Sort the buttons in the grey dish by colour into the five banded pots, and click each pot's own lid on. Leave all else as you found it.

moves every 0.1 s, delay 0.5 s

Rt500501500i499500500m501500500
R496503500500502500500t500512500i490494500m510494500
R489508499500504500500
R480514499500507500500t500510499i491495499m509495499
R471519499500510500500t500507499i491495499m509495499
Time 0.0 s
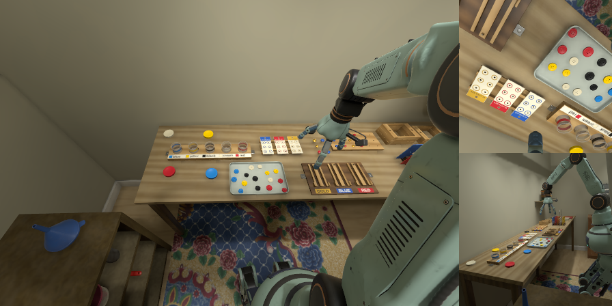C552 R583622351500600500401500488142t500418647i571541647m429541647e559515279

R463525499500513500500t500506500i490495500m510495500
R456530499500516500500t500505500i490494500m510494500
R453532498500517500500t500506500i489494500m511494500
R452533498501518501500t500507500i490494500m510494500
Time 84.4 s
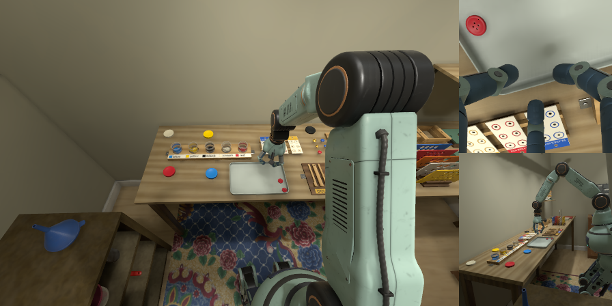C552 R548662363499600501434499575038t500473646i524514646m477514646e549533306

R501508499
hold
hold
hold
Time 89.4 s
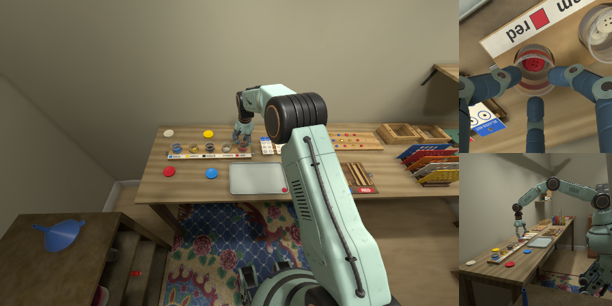C552 R517664397500600500447500585030t500476646i520511646m480512646e534561322

R537499453499502500500
R538500450499502500500
R538500450499502500500
R539500450499502500500
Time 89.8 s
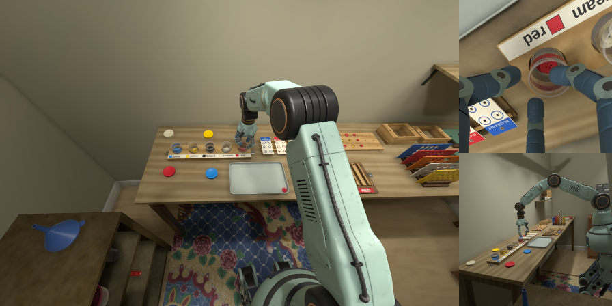C552 R522662392500600500448500585032t500476646i520512646m479512647e536553319

R539501451499502499500
R538506451499502499500
R535511454499502500500
R527519465499502500500
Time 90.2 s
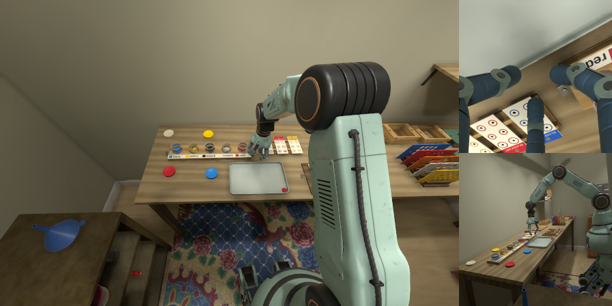C552 R536662372500600501450499587033t500476646i521512646m479512647e543538310

R517524478
R509523489
R504517495
R501509498
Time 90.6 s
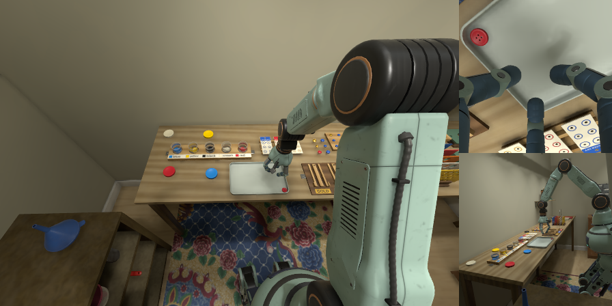C552 R553663351500600500453500588033t500476646i521512646m479512647e551529301

hold
hold
hold
R499501506
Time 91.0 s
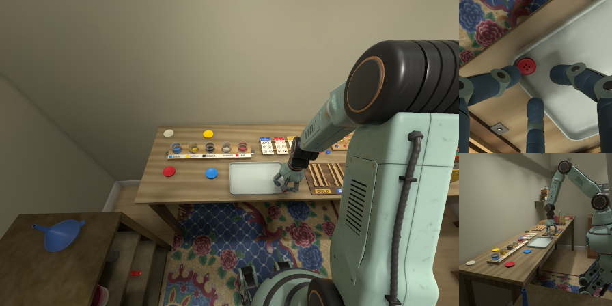C552 R561670340500600500454500589033t500476646i521512646m479512647e556530302

R497503511501501500500
R497507510
R499510507500500500500
R500508503
